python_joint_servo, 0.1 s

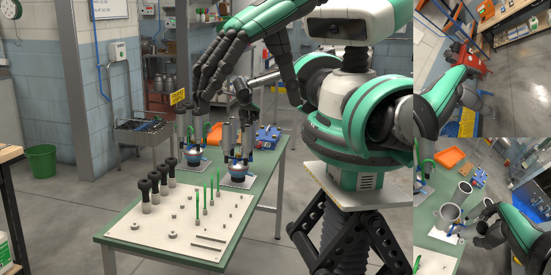R joints 79 124 -96 124 56 -95 125, 145 -607 279, -1 0 -100, -53 -85 0, 50, tips 15 14 124, 23 79 125, 7 80 126, -10 41 63, -21 38 57. L joints 16 114 20 89 112 -87 7, 382 458 669, 0 1 -100, -100 0 0, 96, tips 15 12 123, 21 -106 124, 4 -106 125, -13 -107 122, -28 -104 102. Torso joints 387. Base. Camera 486 902 780, -11 -94 -34, -99 11 -1
right.servo_j([1.375, 2.171, -1.669, 2.161, 0.980, -1.651, 2.182])
right.gripper.move(0.050)
right.move_thumb(0.015, 0.014, 0.124)
right.move_index(0.023, 0.079, 0.125)
right.move_middle(0.007, 0.080, 0.126)
right.move_ring(-0.010, 0.041, 0.063)
right.move_little(-0.021, 0.038, 0.057)
left.servo_j([0.272, 1.984, 0.350, 1.552, 1.949, -1.513, 0.117])
left.gripper.move(0.096)
left.move_thumb(0.015, 0.012, 0.123)
left.move_index(0.021, -0.106, 0.124)
left.move_middle(0.004, -0.106, 0.125)
left.move_ring(-0.013, -0.107, 0.122)
left.move_little(-0.028, -0.104, 0.102)
torso.move(0.387)
base.move(0.000, 0.000, 0.000)

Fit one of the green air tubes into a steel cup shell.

right.servo_j([1.379, 2.184, -1.630, 2.170, 0.999, -1.680, 2.158])
right.move_index(0.023, 0.080, 0.125)
right.move_ring(-0.010, 0.041, 0.064)
right.move_little(-0.021, 0.038, 0.058)
